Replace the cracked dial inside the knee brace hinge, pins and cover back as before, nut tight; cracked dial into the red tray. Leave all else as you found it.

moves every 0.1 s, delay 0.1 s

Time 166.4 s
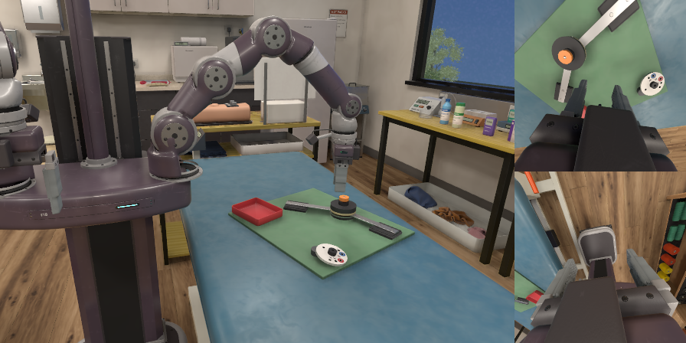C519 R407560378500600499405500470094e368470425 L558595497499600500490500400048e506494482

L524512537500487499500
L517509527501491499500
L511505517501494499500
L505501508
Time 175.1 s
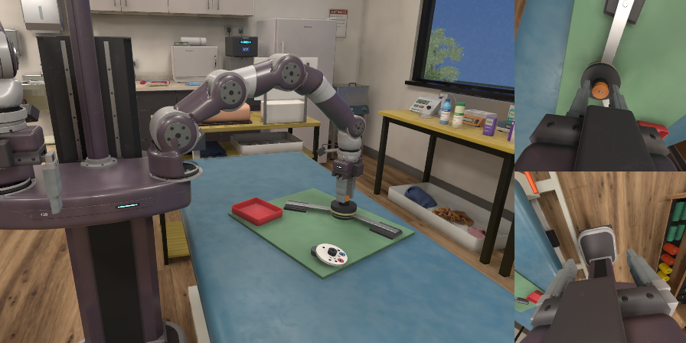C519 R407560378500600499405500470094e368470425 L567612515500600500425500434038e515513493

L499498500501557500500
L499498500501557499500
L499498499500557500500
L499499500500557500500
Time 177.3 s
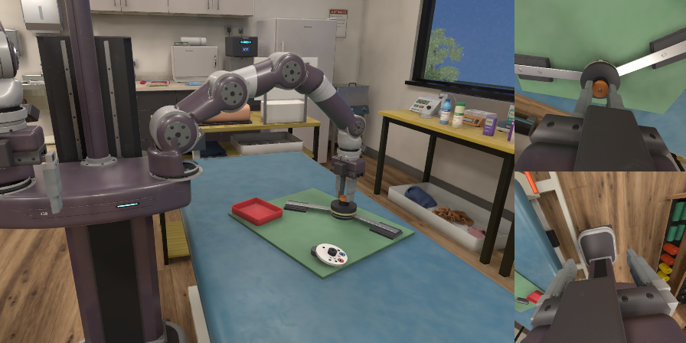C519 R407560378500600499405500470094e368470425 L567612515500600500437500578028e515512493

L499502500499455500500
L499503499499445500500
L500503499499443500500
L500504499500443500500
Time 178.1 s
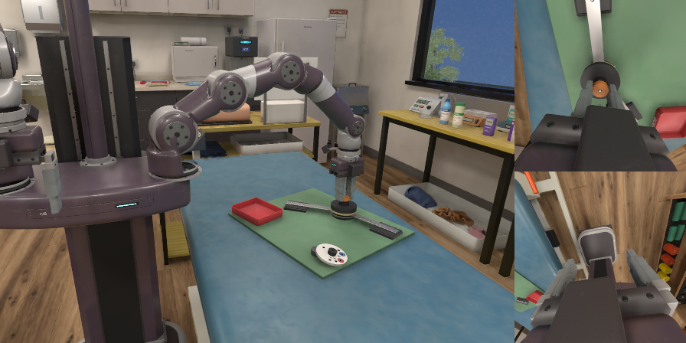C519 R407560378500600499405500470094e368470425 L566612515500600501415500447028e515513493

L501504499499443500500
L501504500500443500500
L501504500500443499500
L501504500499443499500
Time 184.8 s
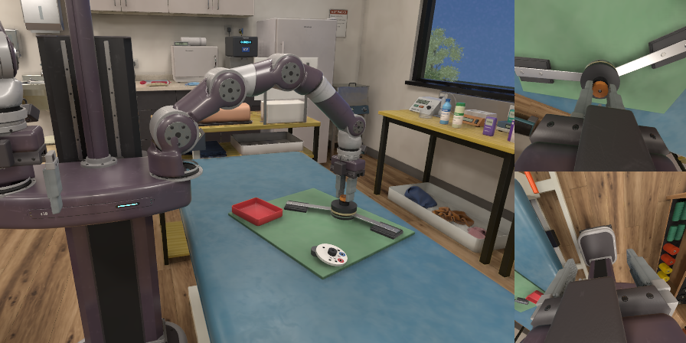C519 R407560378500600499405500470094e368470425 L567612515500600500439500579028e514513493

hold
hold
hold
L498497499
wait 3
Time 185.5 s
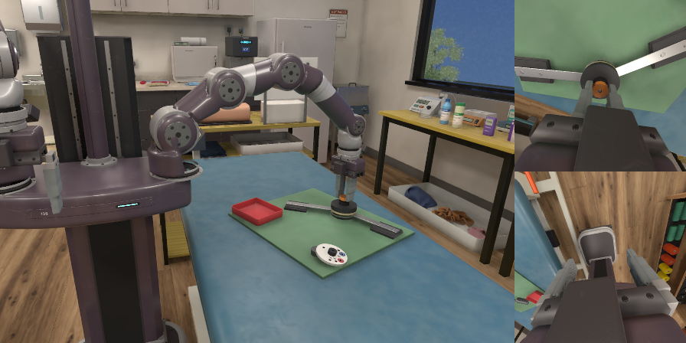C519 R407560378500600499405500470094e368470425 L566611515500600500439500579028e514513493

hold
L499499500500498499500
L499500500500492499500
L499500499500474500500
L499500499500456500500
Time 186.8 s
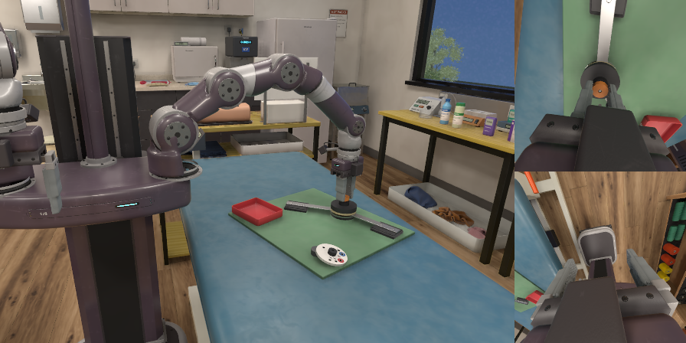C519 R407560378500600499405500470094e368470425 L566612515500600500428500431028e514513493

L500501499499444499500
L500501499499444500500
L500501500499444500500
L500501500499444500500
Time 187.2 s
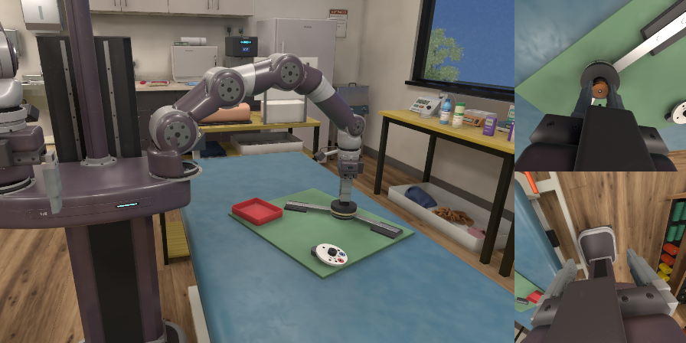C519 R407560378500600499405500470094e368470425 L566612515500600500500500400028e514513493

L500501500499443500500
L500501499499443500500
L500501499500443499500
L500501500500444499500
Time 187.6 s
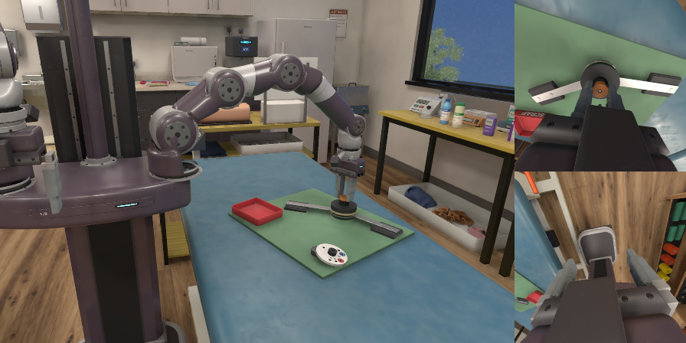C519 R407560378500600499405500470094e368470425 L566612515499600500574501432028e514514493

L500501500499444499500
L500501500499444499500
L500501500499443499500
L499501500499443499500
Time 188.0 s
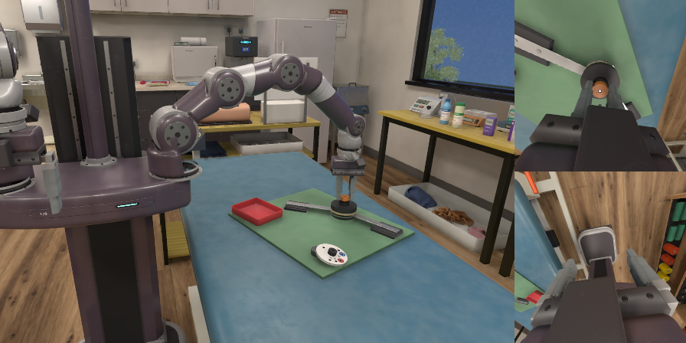C519 R407560378500600499405500470094e368470425 L566612515500600500600500507028e514513493

L499501500500443499500
L499500500500444500500
L499500500500444500500
L499499500499444500500
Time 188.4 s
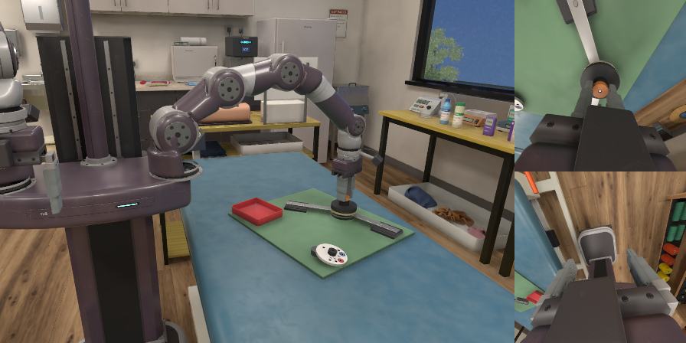C519 R407560378500600499405500470094e368470425 L566612515500600500563500578028e514513493

L499499500499443500500
L499498500500447500500
L499498499500466500500
hold
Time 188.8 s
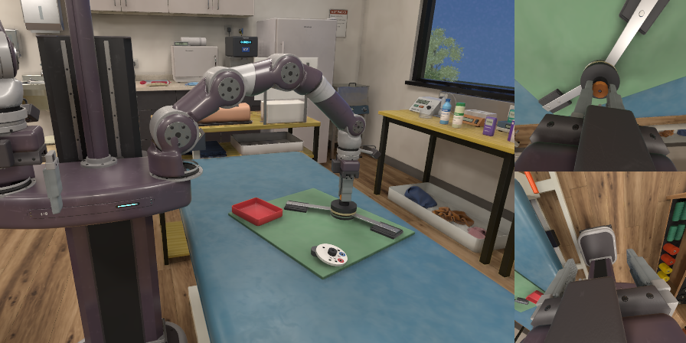C519 R407560378500600499405500470094e368470425 L566612515500600500492500600028e514513493

hold
hold
L499498500500500500510
hold
hold
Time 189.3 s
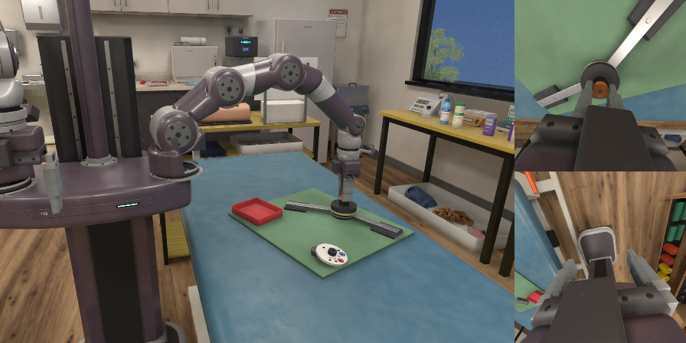C519 R407560378500600499405500470094e368470425 L566611515500600500487500599038e514513493

hold
L500500500500512500500
L500499500500534500500
L499499499500551500500
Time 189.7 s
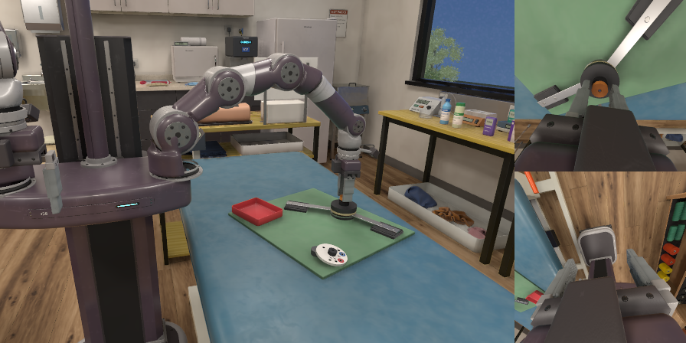C519 R407560378500600499405500470094e368470425 L566611515500600500493500600038e514513493

L499499499500556499500
L499499500500557499500
L499499500501557500500
L499499500501557500500
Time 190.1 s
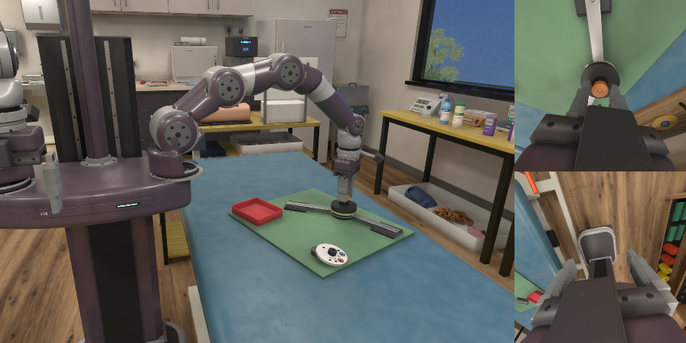C519 R407560378500600499405500470094e368470425 L566611515500600500564500577038e514513493

L499499500500557500500
Re500501500 L499499500500557500500e503498501
L499499500501557500500
L499499499501557500500
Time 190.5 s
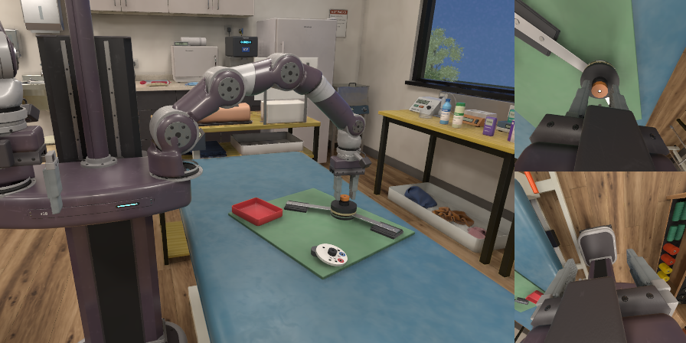C519 R407560378500600499405500470094e368470425 L566611515500600500600500505038e514513493

L500499499500557500500
L500499500500557500500
L499499500501557500500
L499499500501557500500
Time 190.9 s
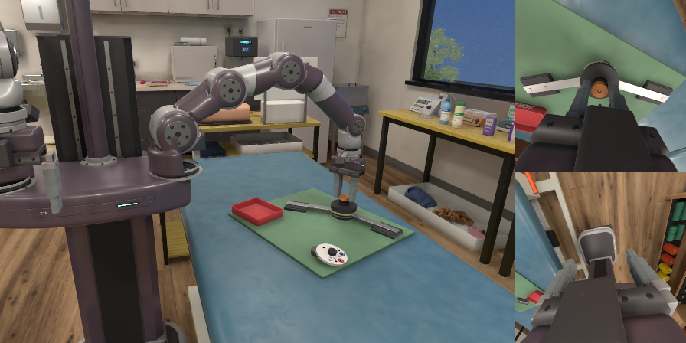C519 R407560378500600499405500470094e368470425 L567611515500600500572500430038e514513493

L499498500501557500500
L499499500500556500500
L499499500500556500500
L499499500501557500500
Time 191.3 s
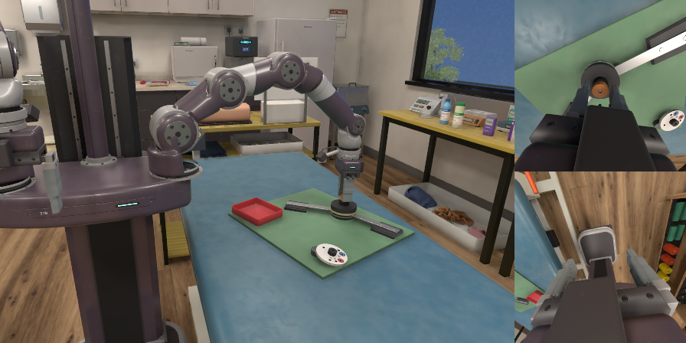C519 R407560378500600499405500470094e368470425 L566611515500600500497500400038e514512493

L499499499501557500500
L499499499501557500500
L500499500500556500500
L500499500500557500500
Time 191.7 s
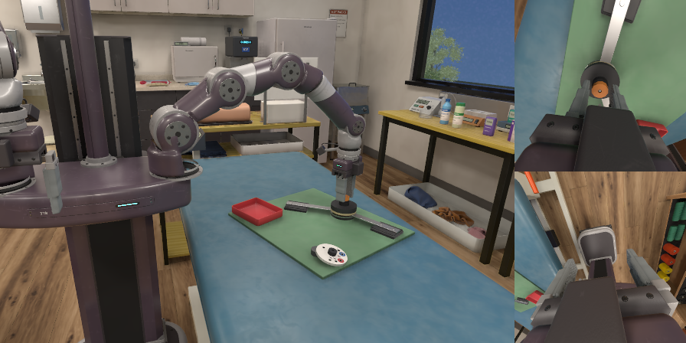C519 R407560378500600499405500470094e368470425 L566611515500600500425500434038e514512493

L499499500501557500500
L499499499501557500500
L499498499500557500500
L499499500500557500500
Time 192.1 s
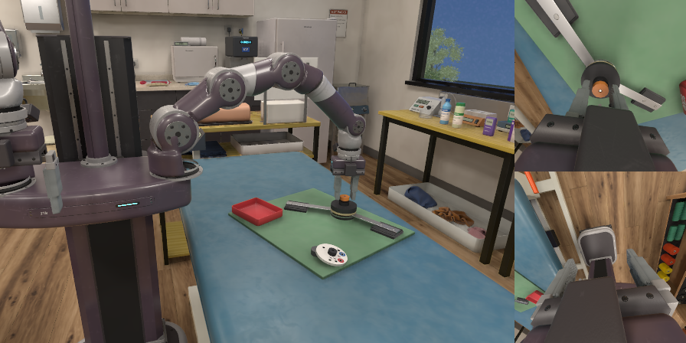C519 R407560378500600499405500470094e368470425 L567611515500600500401500510038e514513493

L499499500500557499500
L499499500500544499500
L499499500500523500500
hold
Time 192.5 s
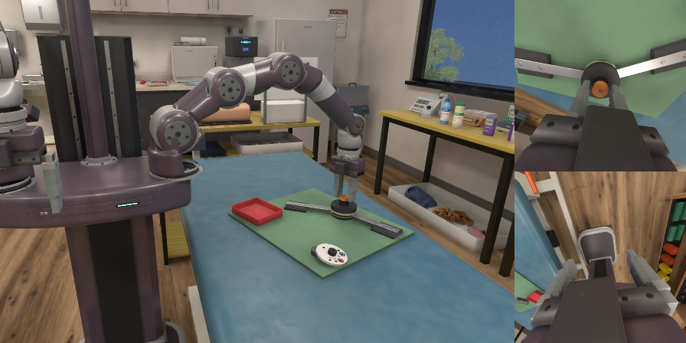C519 R407560378500600499405500470094e368470425 L566611515500600500435500576038e514513493

hold
L499499499500499500486
hold
hold
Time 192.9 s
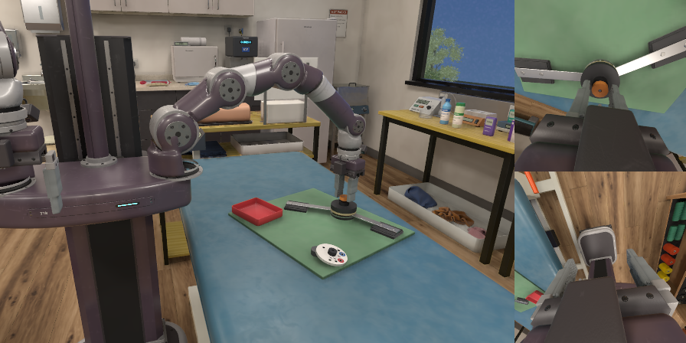C519 R407560378500600499405500470094e368470425 L566611515500600500439500579029e514513493

hold
L499499500500500500493
L499499500500500500504
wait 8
L499501500500498500500
L499502500500492500500
L499502500500474500500
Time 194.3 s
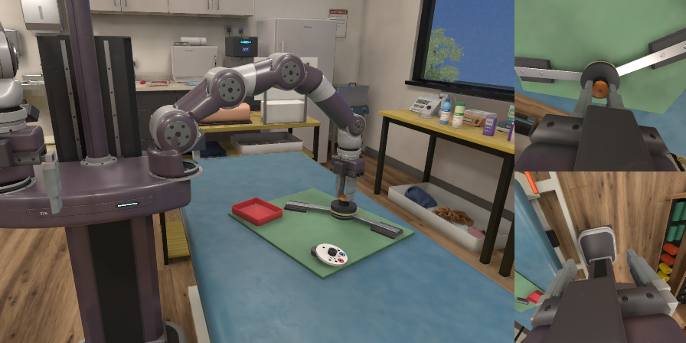C519 R407560378500600499405500470094e368470425 L566611515500600500437500578029e514513493

L499503500500455500500
L499503500500446500500
L499504500500444500500
L499504500500443500500
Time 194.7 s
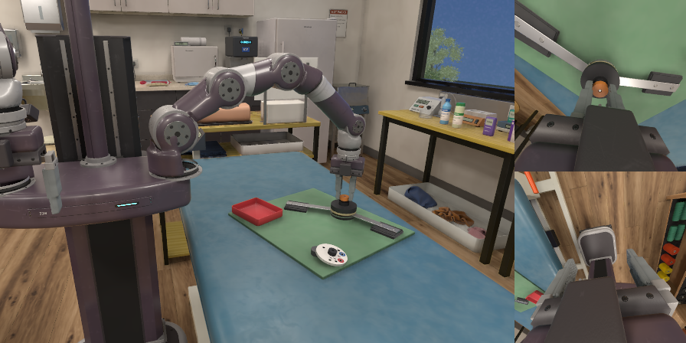C519 R407560378500600499405500470094e368470425 L566611515500600500404500526029e514513493

L499504500500443500500
L499505500499443500500
L500505500499443500500
L500504500500442500500
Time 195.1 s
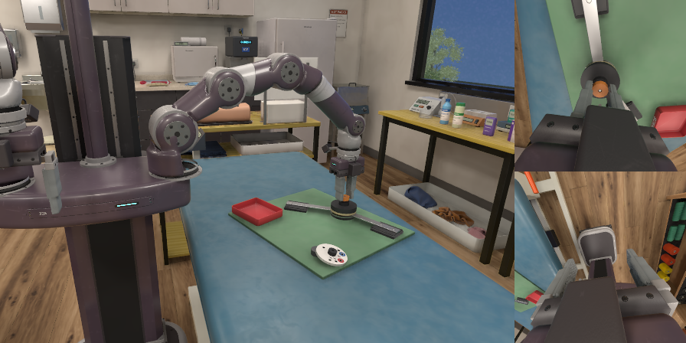C519 R407560378500600499405500470094e368470425 L566611515500600500415500448029e514513493

L500504500500442500500
L500504500499443500500
L500504500499443500500
L500504500500443500500
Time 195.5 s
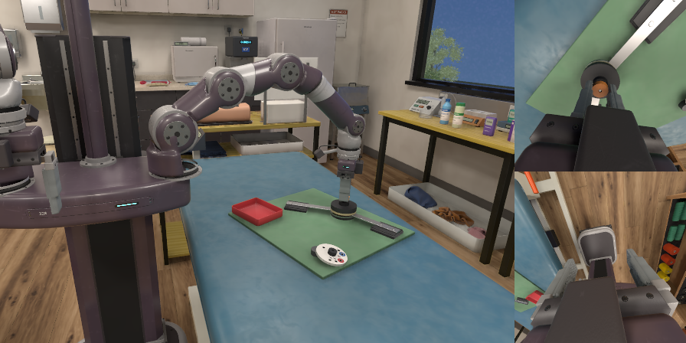C519 R407560378500600499405500470094e368470425 L566611515500600500480500402029e514513493

L500504500500443500500
L500504500500443499500
L500504500500443499500
L500504500499443500500
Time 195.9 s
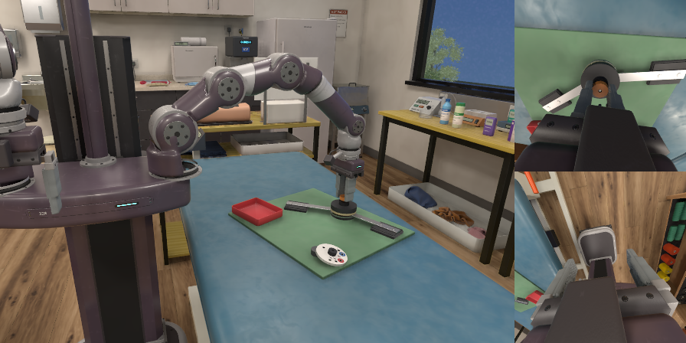C519 R407560378500600499405500470094e368470425 L566611515500600501557500418029e514513493

L500504501499442500500
L500504501499442500500
L500504501500443499500
L499504501500443499500
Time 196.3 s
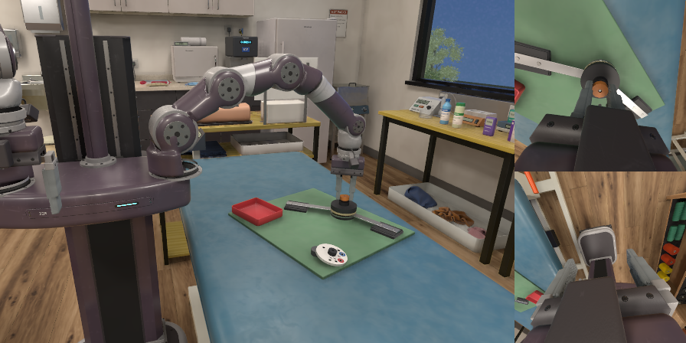C519 R407560378500600499405500470094e368470425 L566611515500600500599500487029e514513493

L499504501500443500500
L499503501499443500500
L499503500500443500500
L499503500500443500500
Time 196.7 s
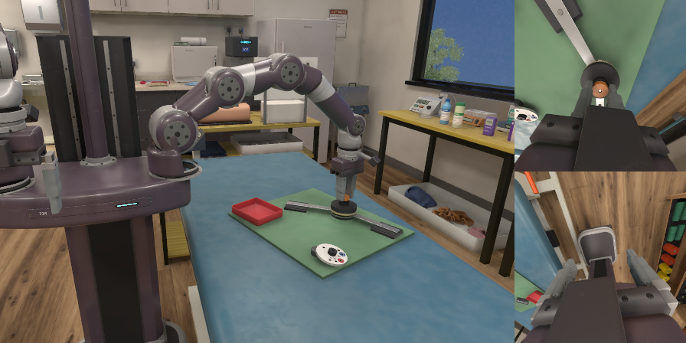C519 R407560378500600499405500470094e368470425 L566611515500600500578500563029e514513493

L499502500500443500500
L499502500499443500500
L499501500499447500500
L499501500500465500500
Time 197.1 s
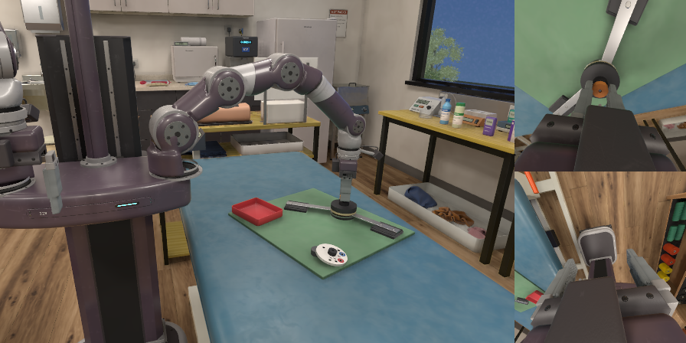C519 R407560378500600499405500470094e368470425 L566611515500600500508500600029e514513493

hold
hold
hold
L499499500
hold
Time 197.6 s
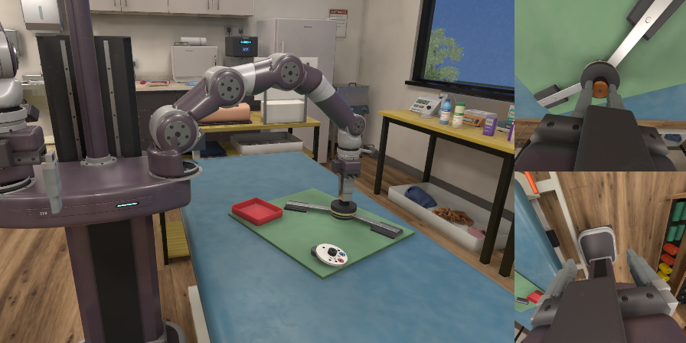C519 R407560378500600499405500470094e368470425 L566611515500600500487500599029e514513493

hold
hold
L499499500500500500510
L499499500500500500509
hold
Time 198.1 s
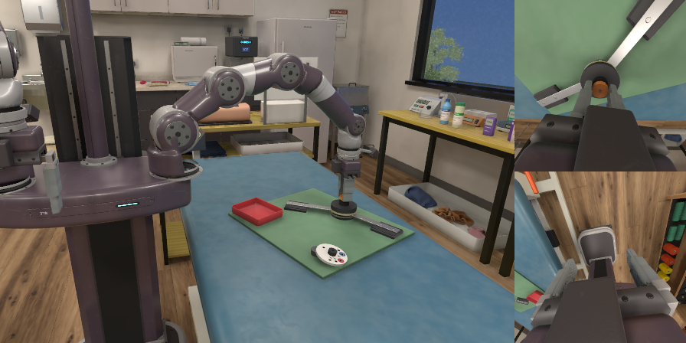C519 R407560378500600499405500470094e368470426 L566611515500600500487500599038e514513493

hold
L500499499500508500500
L499500499500529500500
L499501500500548500500
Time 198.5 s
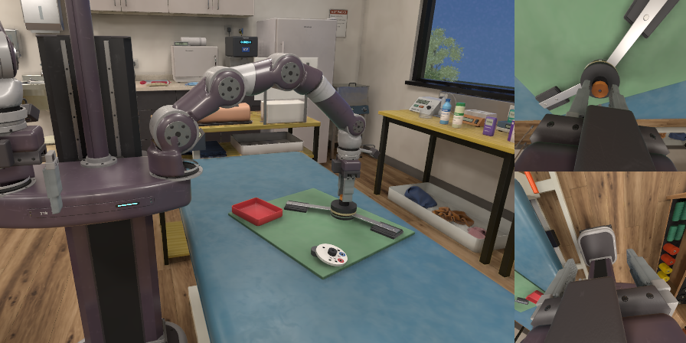C519 R407560378500600499405500470094e368470426 L567611515500600500496500600038e514513493

L499500500500556500500
L499499500501557499500
L499498500501557499500
L499498500500557500500
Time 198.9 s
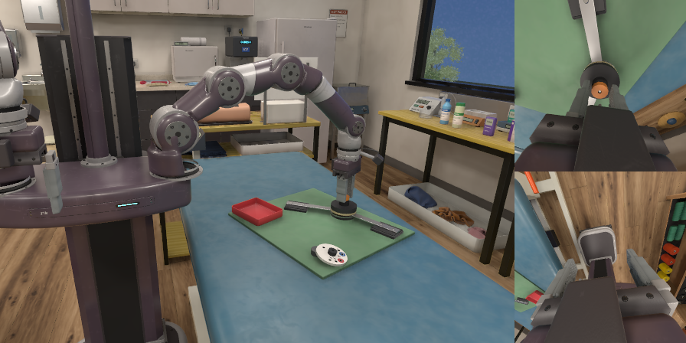C519 R407560378500600499405500470094e368470426 L566612515500600500569500572038e514513493

L499499500500556500500
L499500500500556500500
L499499500501557500500
L499499499501557500500
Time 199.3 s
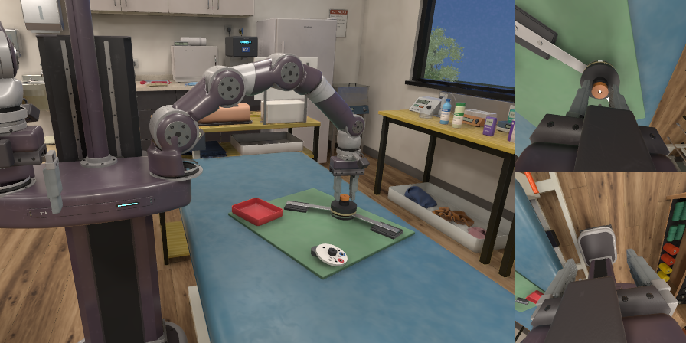C519 R407560378500600499405500470094e368470425 L566612515500600500600500499038e514513493

L500498499501557500500
L499499500500557500500
L499499500500557500500
L499499500501557500500
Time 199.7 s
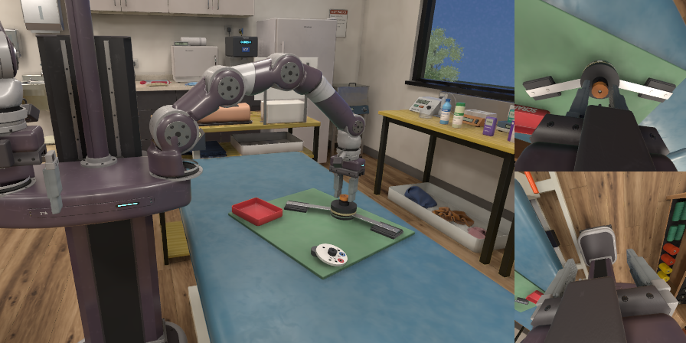C519 R407560378500600499405500470094e368470425 L566612515500600500567500426038e514513493

L499498499501557500500
L499499499501557500500
L499499500501556500500
L499499500500556500500
